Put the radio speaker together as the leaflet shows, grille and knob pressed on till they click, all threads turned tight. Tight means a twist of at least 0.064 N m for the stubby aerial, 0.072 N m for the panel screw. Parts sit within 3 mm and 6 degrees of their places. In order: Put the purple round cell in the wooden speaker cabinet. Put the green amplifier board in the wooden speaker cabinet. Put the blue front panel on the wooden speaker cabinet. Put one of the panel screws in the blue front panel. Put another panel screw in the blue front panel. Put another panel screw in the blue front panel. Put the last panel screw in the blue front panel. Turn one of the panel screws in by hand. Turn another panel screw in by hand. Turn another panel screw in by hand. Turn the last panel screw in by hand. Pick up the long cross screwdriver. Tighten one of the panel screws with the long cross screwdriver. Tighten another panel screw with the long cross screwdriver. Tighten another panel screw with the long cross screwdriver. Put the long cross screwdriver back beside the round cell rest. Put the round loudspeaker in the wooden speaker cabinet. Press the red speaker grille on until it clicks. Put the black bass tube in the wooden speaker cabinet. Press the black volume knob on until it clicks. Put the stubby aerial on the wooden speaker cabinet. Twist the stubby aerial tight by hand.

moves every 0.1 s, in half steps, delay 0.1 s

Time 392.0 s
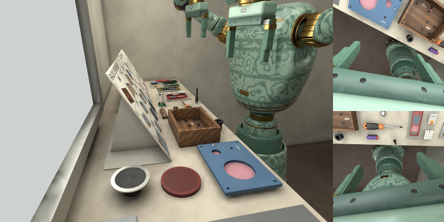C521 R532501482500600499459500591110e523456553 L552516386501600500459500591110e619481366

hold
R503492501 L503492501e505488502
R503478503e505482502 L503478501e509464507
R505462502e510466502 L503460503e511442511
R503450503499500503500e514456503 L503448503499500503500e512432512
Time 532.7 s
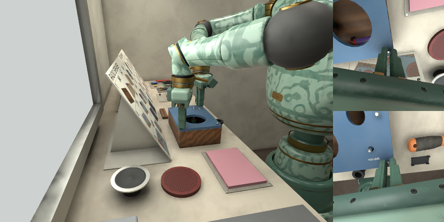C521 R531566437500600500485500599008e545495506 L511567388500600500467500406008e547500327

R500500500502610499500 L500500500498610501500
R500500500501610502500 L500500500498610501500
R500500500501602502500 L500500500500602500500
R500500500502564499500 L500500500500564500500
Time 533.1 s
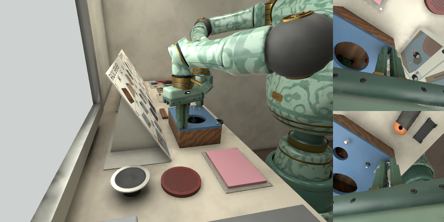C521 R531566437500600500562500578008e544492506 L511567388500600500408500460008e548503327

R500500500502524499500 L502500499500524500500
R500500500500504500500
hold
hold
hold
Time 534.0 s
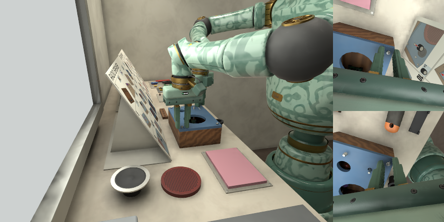C521 R531567437501600500576500565018e544491505 L511567388500600501402500479019e549505326

R500498500500474500500 L502498499500474500500
R502500499498430501500 L502498499500430500500
R502500499498400501500 L500498500500400500500
R501500502500392500500 L501500502500392500500
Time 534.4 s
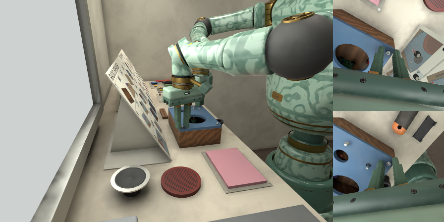C521 R531566437500600500541500591018e545493506 L511567388500600500421500439019e548503326

R500498500500390500500 L500498500500390500500
R500498500498390501500 L502500499500390500500
R502500499498390501500 L502498499503390501500e495478498
R503500501498390501500 L502498499503390501500
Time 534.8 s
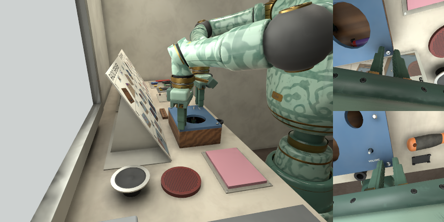C521 R530566437501600500470500595018e545495506 L511567388500600500481500402019e548501327

R500498500498390501500 L500498500500390500500
R500500500500390500500e505520502 L502500499500390500500
R500500500501390502500 L501498502500390500500
R502498499499390503500 L502498499502390499500
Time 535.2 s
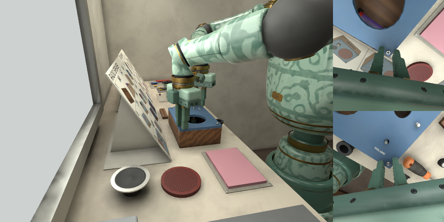C521 R531567437500600500405500533018e546499506 L511567388500600499568500427019e546496327

R500498500498390501500 L500498500502390499500
R500500500500390500500 L502500499500390500500
R500500500500390500500 L503500501500390500500
R502498499498390501500 L501498502502390499500
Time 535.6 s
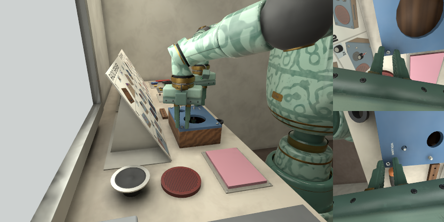C521 R530566437500600500408500462018e547501507 L511567388500600499600500490019e546493327

R502498499498390501500 L501498502502390499500e495476504
R501500502501390502500 L500498500500390500500
R500500500500390500500 L502498499500390500500
R500498500498390501500 L502498499500390500500
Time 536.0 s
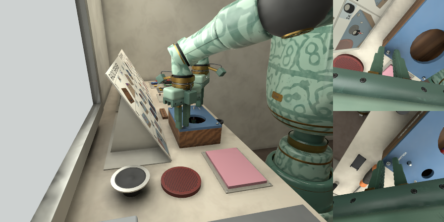C521 R531566437500600501466500406018e548504507 L511567388500600500574500567019e545489328

R500498500498390501500 L500498500502390499500
R501500502498388501500 L500500500502390499500
R500500500498390501500 L502500499500390500500
R500498500498390501500e508520499 L503498501500390500500
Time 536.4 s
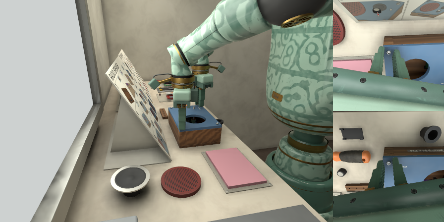C521 R530566437500600500547500412018e549507507 L511567388501600500501500600019e544485329

R502498499501414502500 L501498502501414502500
R502500499501458502500 L500498500501458502500
R502500499500490500500
hold
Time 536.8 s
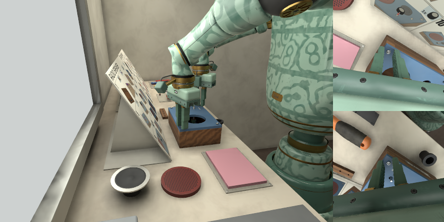C521 R531566437500600500583500445018e550510507 L511567388500600500453500588019e543481331

L502500499
hold
R500498500
L502500499
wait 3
R500500500500500500482 L502498499500500500482
hold
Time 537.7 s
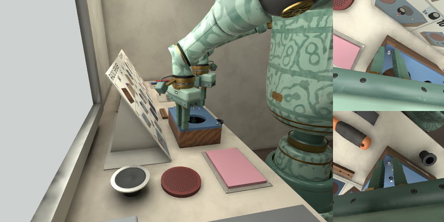C521 R530566437500600500583500444018e550509507 L511567388500600500453500588019e543481330

L500500500
L500500500
R503500501500524500500 L500500500500524500500
R503500501500568500500 L500500500499568498500
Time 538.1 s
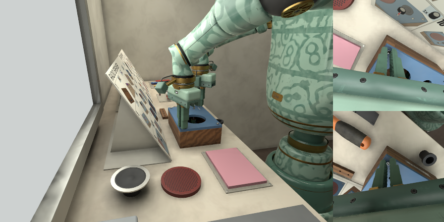C521 R530566437500600500582500443007e550509507 L511567388500600500455500589007e544482330

R503500501502600499500 L500500500500600500500e501516497
R503500501502610499500 L500500500500610500500
R503500501502610499500 L500500500498610501500
R503500501502610499500 L498500501498610501500
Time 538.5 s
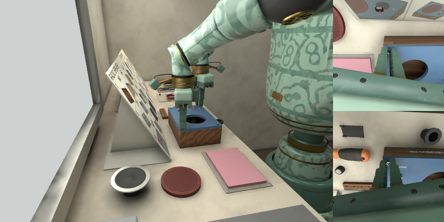C521 R530566437500600500523500403007e549506507 L511567388501600500526500597007e544486329

R502500499500610500500 L498500501500610500500
R502500499500610500500 L500500500500610500500
R502500499501610497500 L500500500501610502500
R502500499501610497500 L500500500501610502500
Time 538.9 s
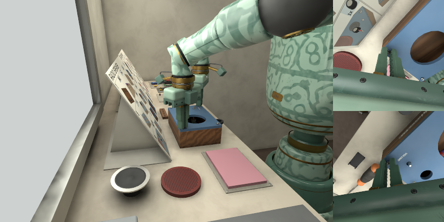C521 R530566437499600500444500417007e548503507 L511567388501600500589499546007e545490328

R502500499500610500500e497492499 L500500500498610501500
R502500499500610500500 L500500500498610501500
R502500499500610500500 L500500500498610501500
R502500499502610499500 L500500500500610500500
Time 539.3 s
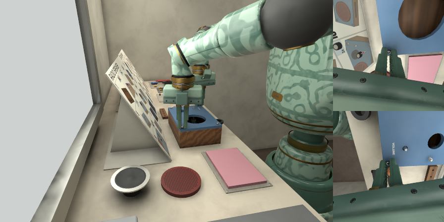C521 R530566437500600500403500476007e547501507 L511567388500600499597499475007e546493327

R502500499501610497500 L500500500500610500500
R502500499500610500500 L500500500500610500500
R502500499500610500500 L500500500500610500500e503512497
R502500499500610500500 L500500500500610500500
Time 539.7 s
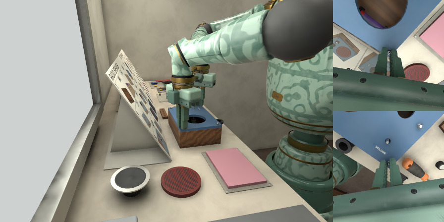C521 R530566437500600500417500555007e546497506 L511567388500600500547500412007e547498327

R502500499501610497500 L500500500498610501500
R502500499501610497500 L500500500499610503500
R502500499500610500500e499492498 L500500500500610500500
R500500500501610502500 L502500499500610500500
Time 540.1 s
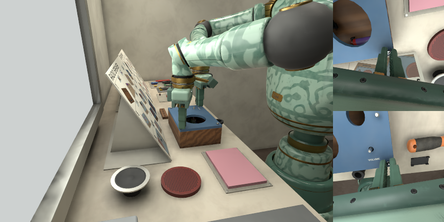C521 R530566437501600500485500599007e545494506 L511567388500600500467500406007e548501326

R500500500502610499500 L502500499498610501500
R501500502502610499500 L502500499498610501500
R501500502500586500500 L501500497498586501500
R501500502500542500500 L499500498500542500500
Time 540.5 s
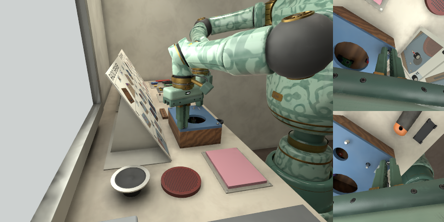C521 R530566437500600500562500578007e544492505 L511567388500600500408500461007e549504326

hold
hold
R501500502502500499511 L499500498498500501511
hold
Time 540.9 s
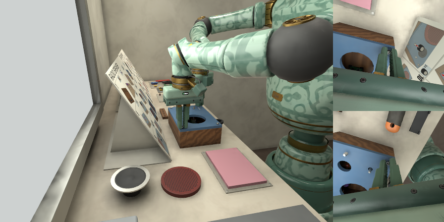C521 R530566437500600499576500565007e544491505 L511567388500600501402500479010e549505326

hold
hold
R502498499499492503500 L503498501500492500500
R502498499498454501500 L502498499500454500500
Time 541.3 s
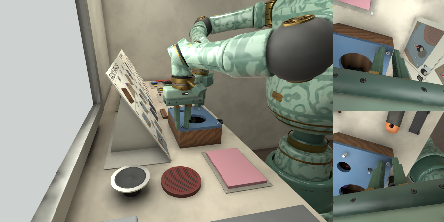C521 R530567437501600500576499565018e544491505 L511567388500600500402500479018e549505326

R500498500500414500500 L502500499500412500500
R500500500500396500500 L500500500502394499500
R502500499498394501500 L501498502503392501500
R502498499498392501500 L500498500501392502500
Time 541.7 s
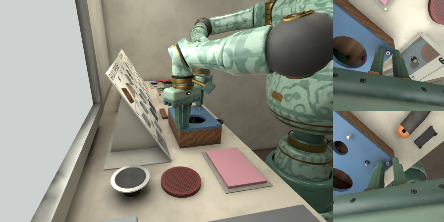C521 R531566437500600500523500597018e545493506 L511567388500600500435500424018e548502326

R500498500500392500500 L503500501500392500500e492478501
R500500500500392500500 L502500499502392499500
R500500500498392501500 L500498500502392499500
R502498499498394501500 L500498500500390500500
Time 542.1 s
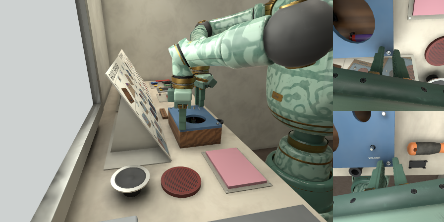C521 R530566437501600500454500589018e545496506 L511568388499600500500500400018e547499326

R503500501500394500500e507520501 L503498501500390500500
R500500500500392500500 L503498501500392500500
R500500500498392501500 L502498499502392499500
R502498499499392503500 L500500500502392499500
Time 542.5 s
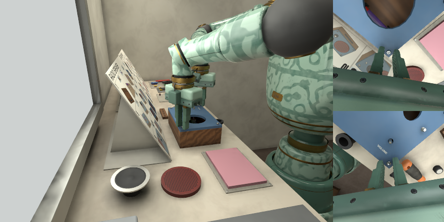C521 R531566437501600500404501528018e547499506 L511567388500600499573500432018e546495327

R502498499499394503500 L500498500500392500500
R500500500500394500500 L503498501500392500500
R501500502500392500500 L501498502500392500500
R500498500498392501500 L500500500502390499500
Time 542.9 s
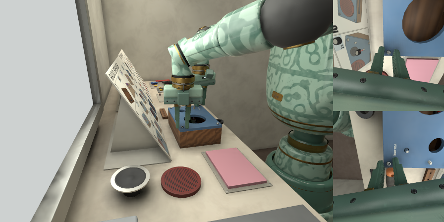C521 R531566437500600500413500450018e548502507 L511567388500600499600500507018e545492328

R500498500498394501500 L500498500502390499500e495476504
R502500499500394500500 L502498499500392500500
R502500499500392500500 L502498499500392500500
R500498500498392501500 L503500501500392500500
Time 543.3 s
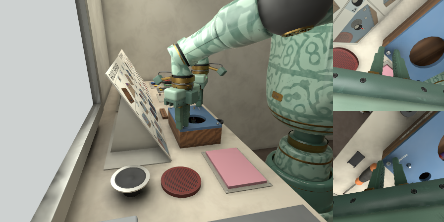C521 R531566437500600500486500401018e549505507 L511567388501600500555500584018e544486329

R500498500498392501500 L501500502502392499500
R501500502498394501500 L500498500503392501500
R502500499498400501500 L500498500501398502500
R502500499501438502500 L502498499500436500500
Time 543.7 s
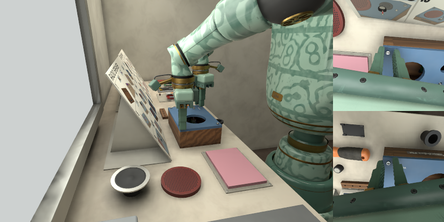C521 R530566437500600500554500416018e550507507 L511567388500600500486500599018e544484330

R500498500501478502500
hold
hold
R502500499500502500482 L501500502500500500482
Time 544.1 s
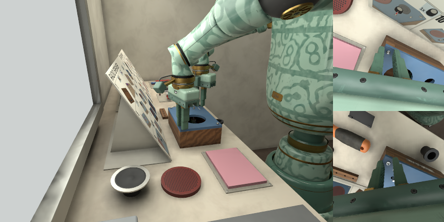C521 R531566437500600500576500435018e550508507 L511567388500600500459500591018e544482330

hold
hold
hold
R502500499499506498500 L501500502500508500500
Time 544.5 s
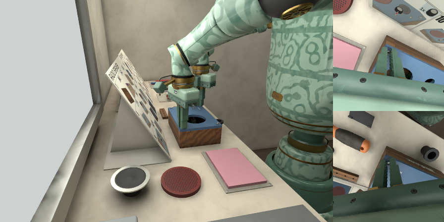C521 R531566437500600500575501434007e550508507 L511567388500600500459500591007e544482331

R502500499499544498500e501502502 L501500502500546500500
R502500499500584500500 L501500502500586500500
R502500499500604500500 L501500502500606500500
R502500499500608500500 L501500502500610500500e504516494
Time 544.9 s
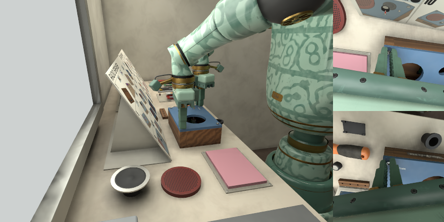C521 R530566437500600500532500405007e549507507 L511567388501600500511500599007e544485329

R502500499500608500500 L501500502500610500500
R502500499500606500500 L501500502500610500500
R502500499499606498500 L501500502500612500500
R502500499499606498500 L501500502500612500500
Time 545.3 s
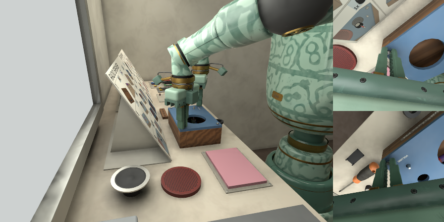C521 R530566437500600500463500407007e549504507 L511567388501600500574500568007e545488329

R502500499500606500500 L500500500500610500500
R502500499502606499500 L500500500500610500500
R502500499502606499500e497496499 L500500500499610503500
R502500499500608500500 L500500500499610503500
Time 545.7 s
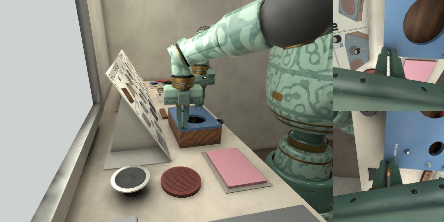C521 R530566437500600500408500461007e547501507 L511567388501600500600499491007e545492328

R502500499500606500500 L500500500500610500500
R502500499500606500500 L500500500500610500500
R502500499499606498500 L500500500500608500500
R502500499499606498500 L500500500498608501500
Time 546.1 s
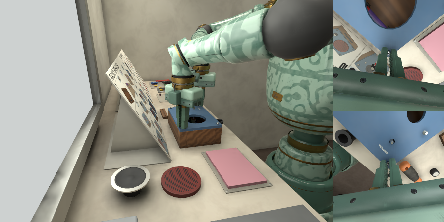C521 R530566437499600500408499540007e547499507 L511567388500600500561500421008e547497327

R502500499501606497500 L500500500498610501500
R502500499502606499500 L500500500500610500500e504510498
R502500499500606500500 L500500500500608500500
R503500501500606500500 L500500500500608500500
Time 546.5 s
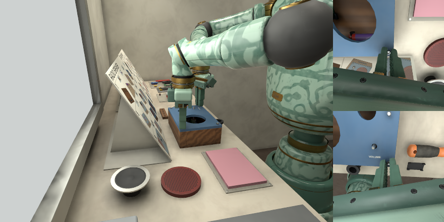C521 R530566437500600500474500597007e545495506 L511567388500600500473500404008e548500327

R502500499500608500500 L500500500500610500500
R503500501502608499500 L500500500500610500500
R503500501502606499500 L500500500500610500500
R503500501500598500500 L500500500500602500500
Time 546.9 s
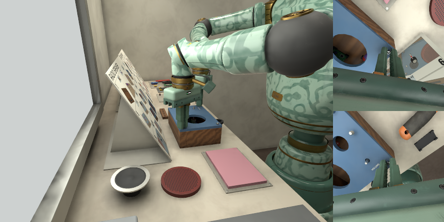C521 R530566437500600500543500590007e545493505 L511567388500600500416500445008e548503327

R503500501500562500500 L500500500501564502500
hold
L499500498498504501500
hold
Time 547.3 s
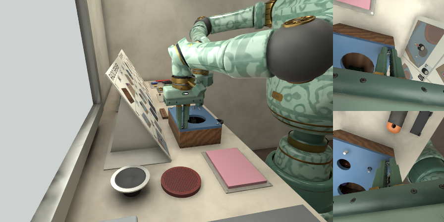C521 R530566437499600500573501568007e544491505 L511567389500600501402500481007e549505327

hold
R503500501501500497511
hold
hold
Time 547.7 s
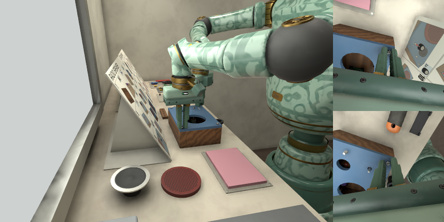C521 R531566437501600500573500568018e544491505 L511567389500600500402500481007e549505327

hold
R499498498500492500500
R499498498498456501500
R500500500498418501500
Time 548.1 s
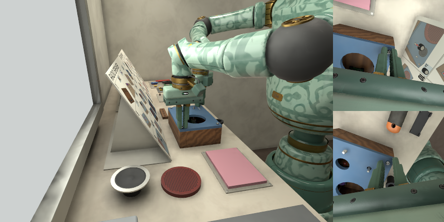C521 R531566437501600500563500578018e544491505 L511567389500600500402500481007e549505327

R499500503501400502500
R498500501500404500500
R499500498500440500500e503516503
R500500500500478500500
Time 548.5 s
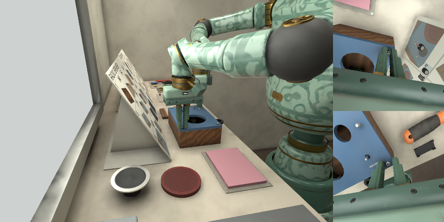C521 R530566437500600500508500600018e545493506 L511567389500600500402500481007e549505327

hold
hold
R502498499500500500482
hold
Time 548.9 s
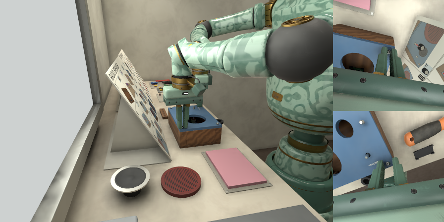C521 R530566437500600500504500600018e545495506 L511567389500600500402500481007e549505327

R500500500
hold
R500500500500508500500
R500500500500546500500
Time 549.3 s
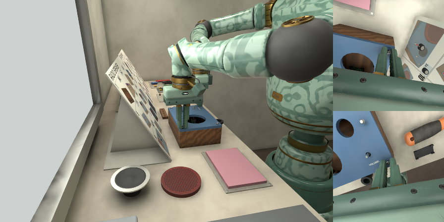C521 R531566437500600500506500600008e545495506 L511567389500600500402500481007e549505327

R500500500501588502500
R500500500503606501500
R500500500502600499500
R500500500500564500500
